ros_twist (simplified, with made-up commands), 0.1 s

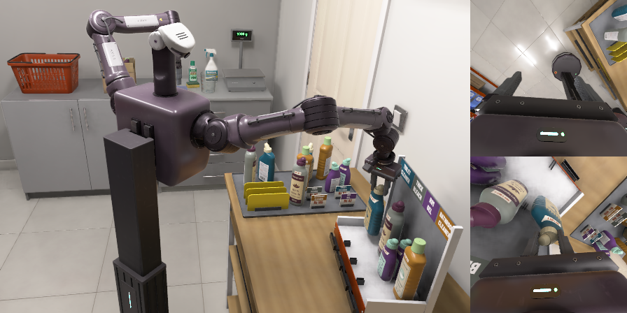R 473 -616 262, 21 -3 -98, 17 99 0, 35. L 414 357 478, 0 0 -100, 0 -100 0, 110. Base. Camera -762 -888 959, 72 53 -45, 61 -80 3

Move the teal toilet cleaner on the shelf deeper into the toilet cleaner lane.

right_twist: {linear: {x: 0.004, y: -0.009, z: 0.000}, angular: {x: 0.00, y: 0.00, z: 0.00}}
right_gripper: {position: 0.032}
left_twist: {linear: {x: 0.000, y: 0.000, z: 0.000}, angular: {x: 0.00, y: 0.00, z: 0.00}}
left_gripper: {position: 0.110}
cmd_vel: {linear: {x: 0.000, y: 0.000}, angular: {z: 0.00}}
